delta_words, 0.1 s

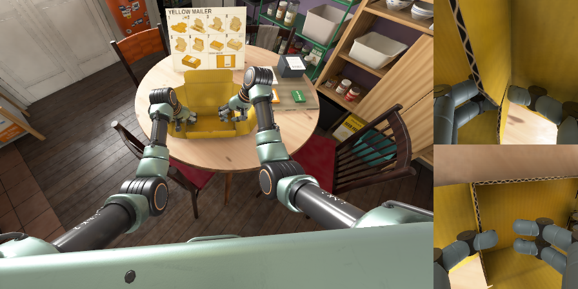R 51 569 494, -34 94 8, -94 -33 -10, 15, tips 0 -17 129, 12 15 130, -12 15 130. L -133 619 528, 19 91 36, -98 19 4, 0, tips 0 10 129, 12 -6 131, -12 -6 130. Base. Camera 1395, 0 84 54, 100 0 0

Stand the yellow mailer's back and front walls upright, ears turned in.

R left 2 down 12 away 14 tipright 1 open 4t500496503i500500500m500500500 L right 1 down 8 near 3 tipnear 1t500489494i500513489m500508497 B500500500
